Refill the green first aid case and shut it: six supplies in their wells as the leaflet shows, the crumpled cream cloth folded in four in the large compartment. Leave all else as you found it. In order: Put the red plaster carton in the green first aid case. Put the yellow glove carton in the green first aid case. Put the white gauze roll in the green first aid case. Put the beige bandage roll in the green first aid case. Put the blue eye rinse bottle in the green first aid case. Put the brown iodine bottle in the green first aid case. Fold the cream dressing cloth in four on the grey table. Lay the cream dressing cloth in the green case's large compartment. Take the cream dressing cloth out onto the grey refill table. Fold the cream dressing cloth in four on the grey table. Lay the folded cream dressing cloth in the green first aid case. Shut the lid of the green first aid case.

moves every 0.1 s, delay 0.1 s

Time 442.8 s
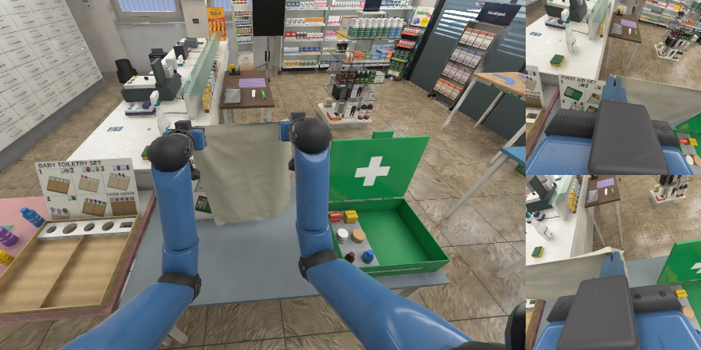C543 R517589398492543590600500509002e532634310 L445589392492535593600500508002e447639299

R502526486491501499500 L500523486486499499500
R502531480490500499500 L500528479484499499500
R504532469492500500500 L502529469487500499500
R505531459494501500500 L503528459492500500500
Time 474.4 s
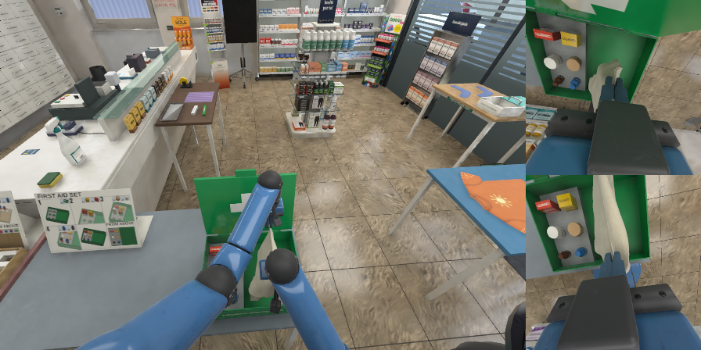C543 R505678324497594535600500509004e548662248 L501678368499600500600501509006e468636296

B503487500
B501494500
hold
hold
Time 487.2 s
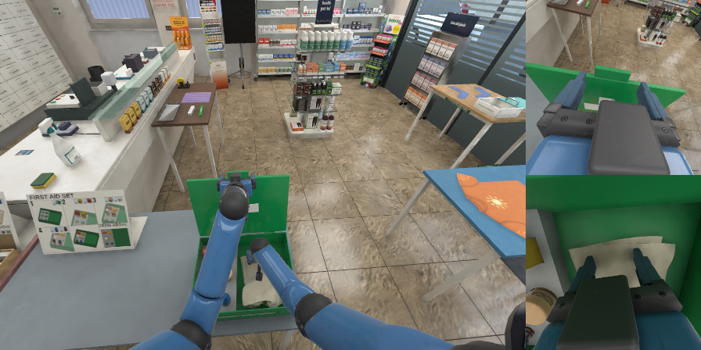C543 R491743365495597526598500520070e528650288 L474635390492542590600500508094e455654274

R502502516500506500500
R502503514500505500500 L500500501
R502503508500503500500
hold
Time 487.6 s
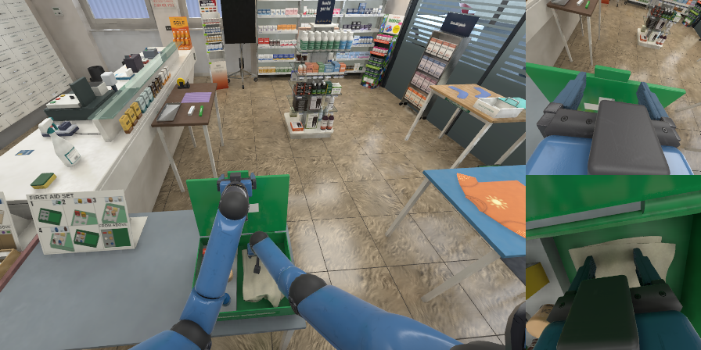C543 R492743371497597526599500511070e524643297 L474635390492542590600500508094e455654274

hold
R501500499
R501490497497500500500
R502476494495499500500
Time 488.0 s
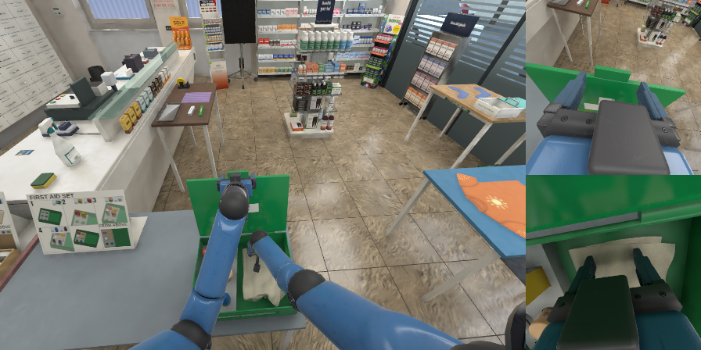C543 R492743372497597526600500510070e524643297 L474635390492542590600500508094e455654274

R504466489495494499500
R507464482495488499500
R509469480497484499500
R510476480499483500500
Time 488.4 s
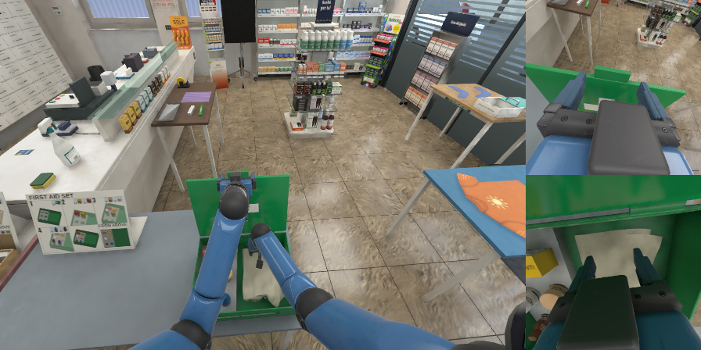C543 R494730367496598518598500519070e530650287 L474635390492542590600500508094e455654274

R510481481499482500500
R510483482499482500500
R510485483500482500500
R509486484500482500500
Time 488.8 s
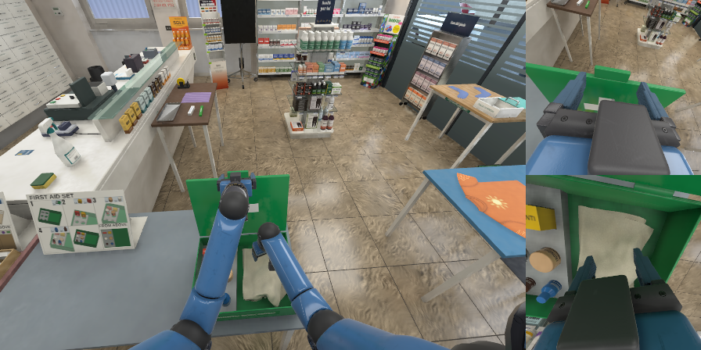C543 R498721359492598516590500544070e536656277 L474635390492542590600500508094e455654274

R508488484500482499500
R508490484500482499500
R507492486500483500500
R507493487499483500500
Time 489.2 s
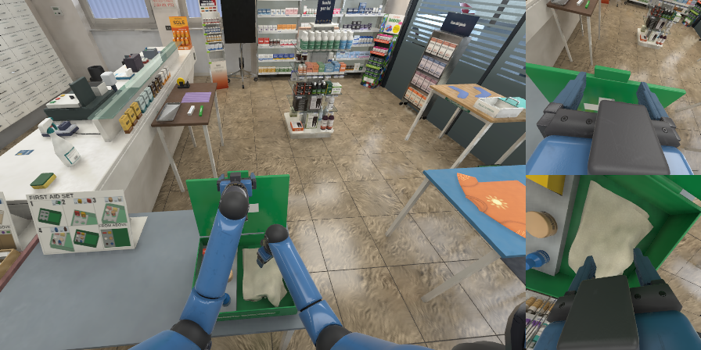C543 R502715352488598513574500567070e540658271 L474635390492542590600500508094e455654274

R507495487499482500500
R506496488500482500500
R506497488500483500500
R506497488500483500500
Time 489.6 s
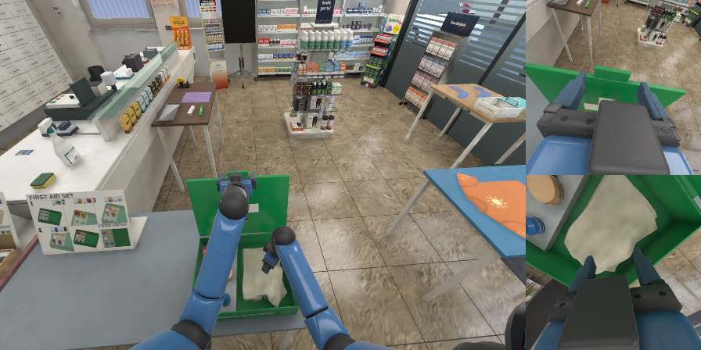C543 R505713346485598509554500584070e543659266 L474635390492542590600500508094e455654274

R506497489500482500500
R506498488500482500500
R505499489500483500500
R505499490500485500500
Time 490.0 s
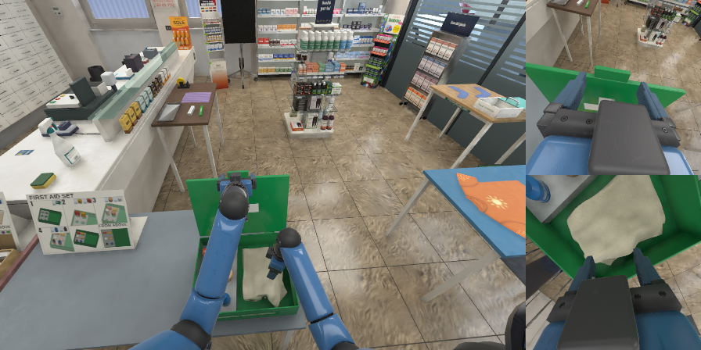C543 R507712341483598505529500596070e544660263 L474635390492542590600500508094e455654274

R504498492500488500500
R503499494500491500500
hold
R500499499
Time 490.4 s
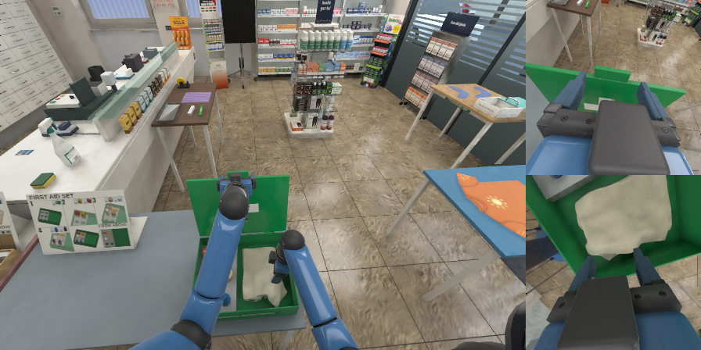C543 R509711337482598502510500599070e545661261 L474635390492542590600500508094e455654274

R500499500
hold
R500500500499501500472 L500501499499501500460
R501500502499505499500 L501508495497503501460
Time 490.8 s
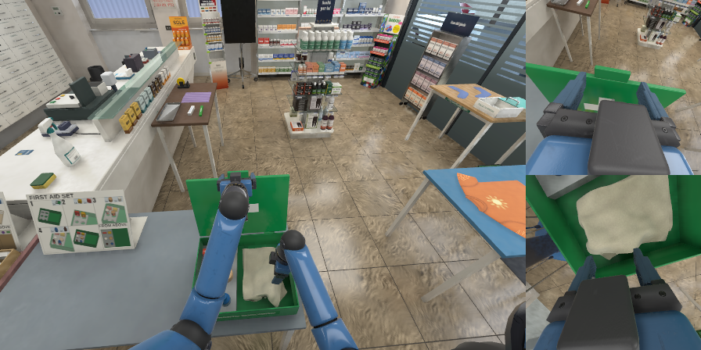C543 R509711337482598502510500600070e545661261 L474635390492542590600500508094e455654274

R503500504499509499500 L503517490494505503460
R503500505499513500500 L504525486490508505500
R504500506499516500500 L505530483488511505460
R505501507499517500500 L505533481488511506468
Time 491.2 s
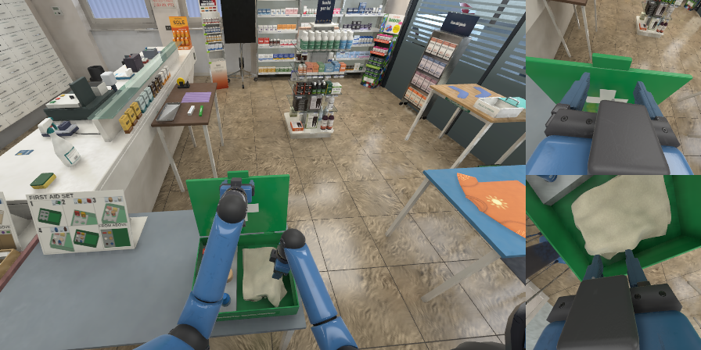C543 R510711339483599502522501598042e545661262 L475642386497550586600505500074e454655272

R505501507498517499500 L505534481487511506500
R504500507498518499500 L505533481487511506500
R504500508499518500500 L504533481487511506500
R505500508499517500500 L504533480487511506500
